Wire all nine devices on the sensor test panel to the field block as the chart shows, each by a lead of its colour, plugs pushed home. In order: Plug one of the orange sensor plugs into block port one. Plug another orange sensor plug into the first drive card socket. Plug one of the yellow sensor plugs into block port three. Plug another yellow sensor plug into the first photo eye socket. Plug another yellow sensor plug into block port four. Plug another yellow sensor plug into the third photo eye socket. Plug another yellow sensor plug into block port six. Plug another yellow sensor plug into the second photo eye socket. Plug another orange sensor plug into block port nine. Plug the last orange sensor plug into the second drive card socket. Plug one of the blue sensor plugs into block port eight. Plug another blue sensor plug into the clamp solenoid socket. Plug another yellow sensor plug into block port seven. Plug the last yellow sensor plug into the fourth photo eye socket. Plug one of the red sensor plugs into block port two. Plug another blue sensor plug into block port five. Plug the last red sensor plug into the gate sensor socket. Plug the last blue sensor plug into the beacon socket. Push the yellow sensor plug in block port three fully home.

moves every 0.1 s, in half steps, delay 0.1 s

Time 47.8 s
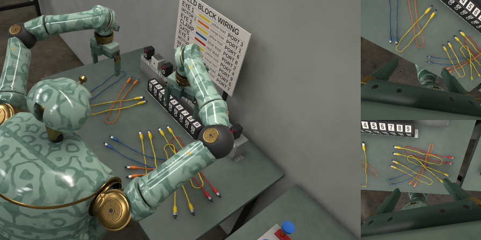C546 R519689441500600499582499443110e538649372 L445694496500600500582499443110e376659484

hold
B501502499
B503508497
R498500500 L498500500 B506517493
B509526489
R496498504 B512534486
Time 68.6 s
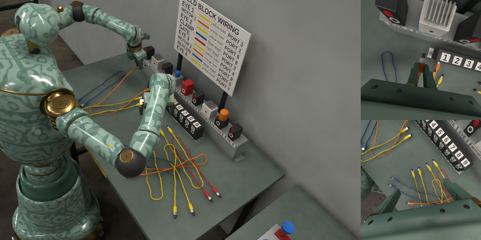C546 R498721467494594533598500518110e483691381 L475741565517598514563500422013e397684585

L524504518
hold
hold
L498500500
hold
hold
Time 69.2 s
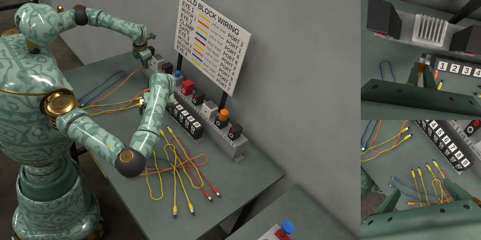C546 R498720467494594533598500518110e483691381 L480742569519597514560500420013e401687583

hold
L506498506500496500500
L514498512
L516498512500498500500
L516498510500498500500
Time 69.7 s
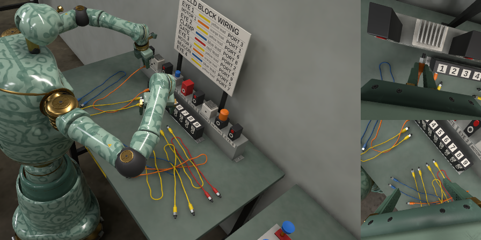C546 R498720467494594533598500518110e483691381 L482742571518597514562500422013e402687582

L516498514
L516498514
L510498510
hold
hold
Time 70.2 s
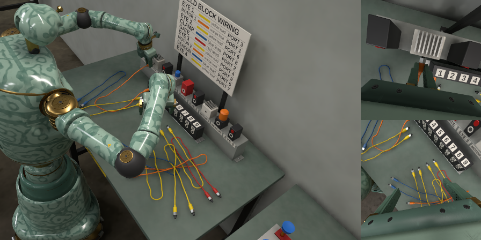C546 R498720466494594534598500518110e483691381 L485742573517598514562500422013e405688579

L514498510
L520498514
L518498514
hold
L508498506
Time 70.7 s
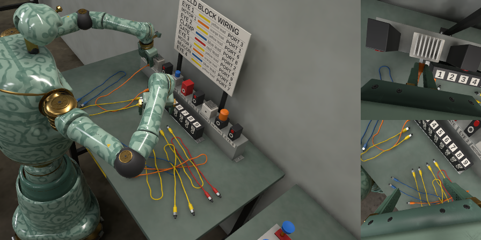C546 R497720466494594534598500518110e483691381 L486742574516598513562500422013e406689577

L504498502
L502498502
hold
hold
hold
L504498502500500498519
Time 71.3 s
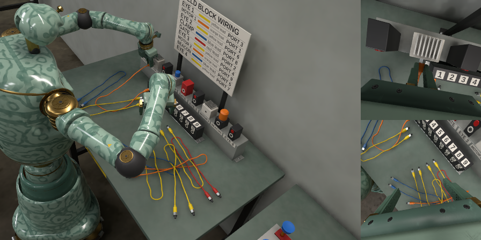C546 R498720467494594534598500518110e483691381 L486742574517598514562500422013e405688578

hold
hold
hold
L494496496
L476486478
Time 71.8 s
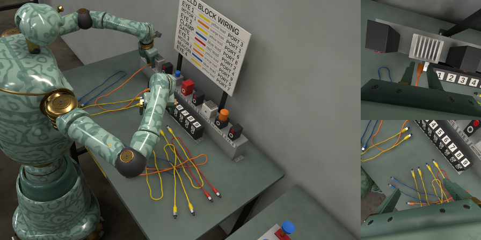C546 R498720467494594533598500518110e483691381 L487742574518597514562500422032e406688578

L456476454500502500500
L446478422500506498500
L451490394500510498500
L471514378500516500500
L495538374500518500500
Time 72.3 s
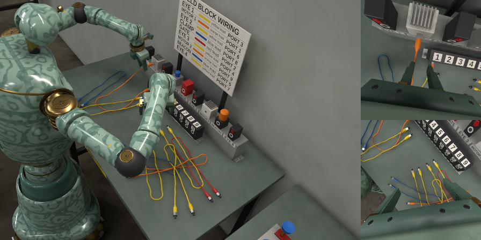C546 R498720467494594533598500518110e483691381 L477738558520597514559499419032e401683582

L509564380500520500500
L513578396500518500500
L508582430500512500500
L504576462500506498500
L500548484
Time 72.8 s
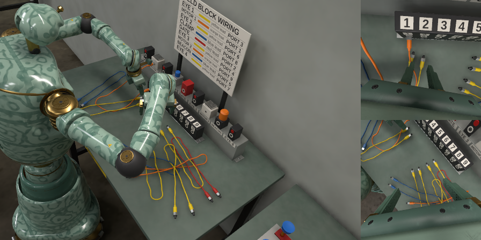C546 R498721467494594533598500518110e483691381 L478754531522597512546501411032e411691571

hold
L498500500
hold
hold
hold
hold
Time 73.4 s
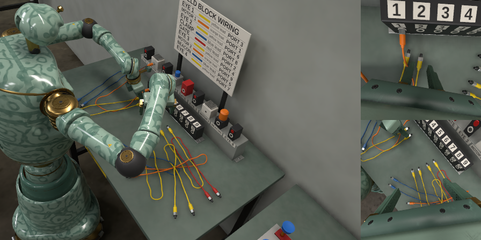C546 R498720467494594533598500518110e483691381 L478761529523597511546500411032e412695570

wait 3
L498514500500498502500
L496530500498496502500
L496538500498496502500
L496538502500496500500
L496532500
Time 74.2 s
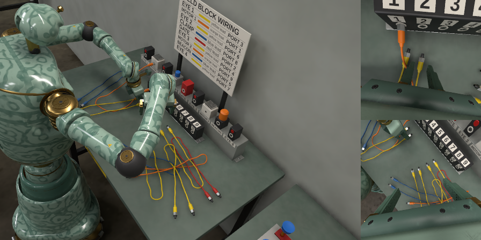C546 R498721467494594533598500518110e483691381 L477767529521597511548500412032e412698570

L498524498
L498516498
L500510500
hold
hold
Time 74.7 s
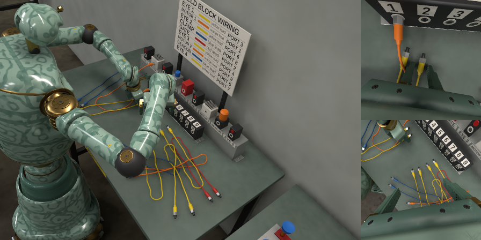C546 R498720467494594533598500518110e483691381 L477772529521597511549500413032e412702569

hold
L500502500500500502468
hold
hold
hold
L500482502
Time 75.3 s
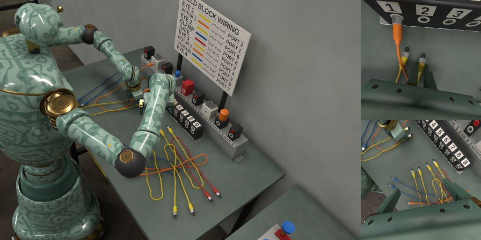C546 R498720467494594534598500518110e483691381 L477772529521597511548500412013e413702569

L500448502
L508410494500496500500
L518386482500488500500
L536418474500484502500
L556486476500480502500
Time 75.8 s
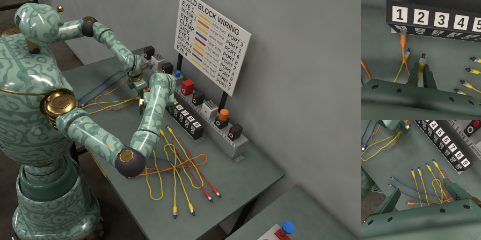C546 R498720467494594533598500518110e483691381 L480753527520597512553500415013e414692568

L558542488500482502500
L540562502
L520554510
L508534508
L502516504
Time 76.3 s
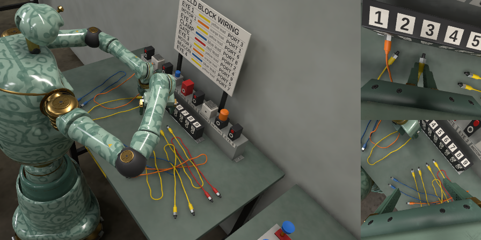C546 R498721467494594533598500518110e483691381 L490762525516598514561501421013e420697555

L500506502
hold
hold
hold
hold
L508500506500498500500
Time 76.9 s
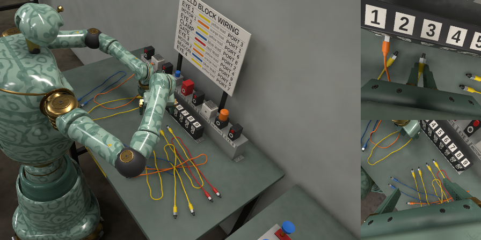C546 R498720467494594533598500518110e483691381 L491764526517598514561500421013e420699555

L516500514500496500500
L516500514500496500500
L514498512
L516498512
L516498514
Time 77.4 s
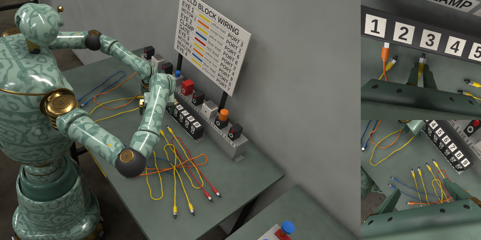C546 R498721467494594533598500518110e483691381 L494764528516598514563501422013e421700553

L510500512
hold
hold
hold
hold
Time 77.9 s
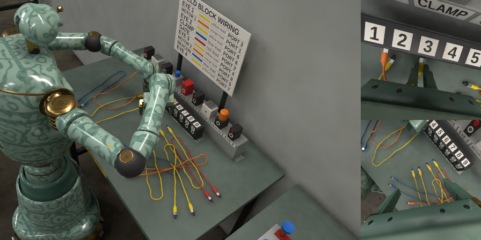C546 R498720467494594534598500518110e483691381 L496764530516598513563500422013e422700551

hold
L514500512
L520500516
L518500514
hold
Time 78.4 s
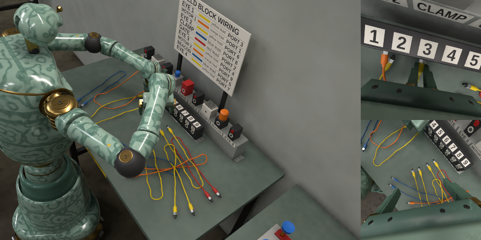C546 R498720467494594534598500518110e483691381 L497764530515598513563500422013e422701549

L508500506502502496500
L504500504
L502500502
hold
hold
